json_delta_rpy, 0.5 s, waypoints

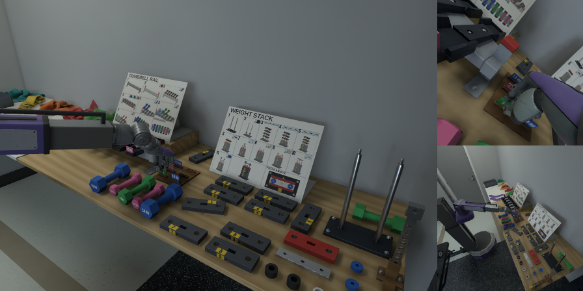R 700 -326 41, 0 0 -100, 100 -9 0, 0, tips 15 40 121, 24 55 121, 6 54 123, -8 30 75, -17 31 65. Base. Camera -129 -1003 630, 81 41 -41, 46 -89 2

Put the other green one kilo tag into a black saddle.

{"arm": {"position": {"x": 0.0, "y": -0.1, "z": 7.1}, "thumb": {"thumb_x": 1.0, "thumb_y": 9.6, "thumb_z": -3.8}, "index": {"index_x": -0.9, "index_y": -4.5, "index_z": -1.1}, "middle": {"middle_x": -0.7, "middle_y": -6.2, "middle_z": -3.2}, "ring": {"ring_x": 0.1, "ring_y": -1.7, "ring_z": -6.3}, "little": {"little_x": 1.2, "little_y": -0.1, "little_z": -6.7}}, "base": {"forward": 0.0, "left": -0.1, "turn_left": 0.0}}
